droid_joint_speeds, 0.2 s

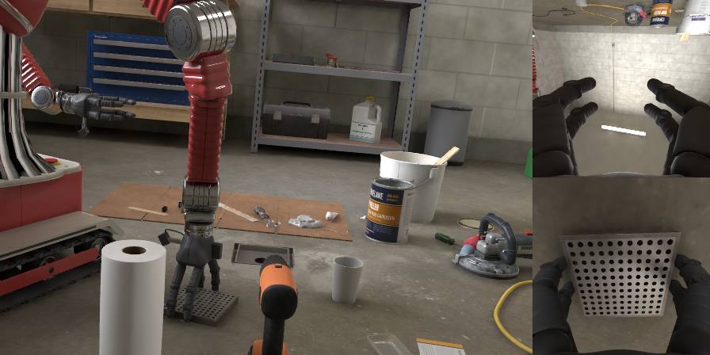R joints 20 59 -62 72 43 -17 24, 202 -505 16, 0 0 -100, 98 18 0, 126, tips 19 -71 146, 18 71 146, -18 71 146, -18 -71 146. L joints 88 33 -124 95 -111 -44 72, 492 -42 347, 29 -96 -1, 96 29 -1, 63, tips 19 39 146, 18 -39 146, -18 -40 147, -18 40 146. Torso joints 17. Camera -736 -1122 549, 87 44 -22, 47 -88 9

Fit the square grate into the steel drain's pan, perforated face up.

[0.00, 0.00, 0.00, 0.00, 0.00, 0.00, 0.00, 0.12, 0.000, 0.008, 0.008, 0.000, -0.064, 0.017, 0.000, -0.067, 0.017, 0.000, 0.063, 0.017, 0.00, 0.00, 0.00, 0.00, 0.00, 0.00, 0.00, 0.50, 0.000, 0.000, 0.000, 0.000, 0.000, 0.000, 0.000, 0.000, 0.000, 0.000, 0.000, 0.000, 0.000]
